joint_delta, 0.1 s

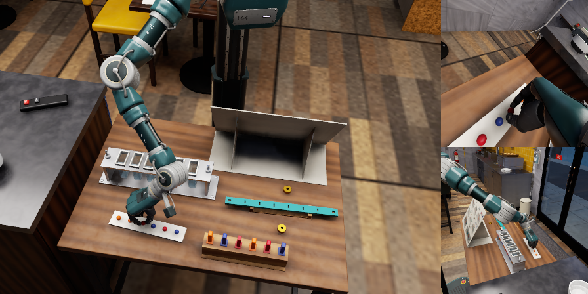R joints 45 46 -78 71 33 -81 129, 510 -390 24, 0 0 -100, 1 -100 0, 3, tips 15 33 125, 16 58 126, 7 43 72, -10 40 64, -22 39 58. Torso joints 878. Base. Camera 1160 -298 1099, -64 14 -75, 17 98 4

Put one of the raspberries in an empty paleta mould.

R506517506534504478501497t500506498i501495498m500500497r500500497l501500498 B500500500
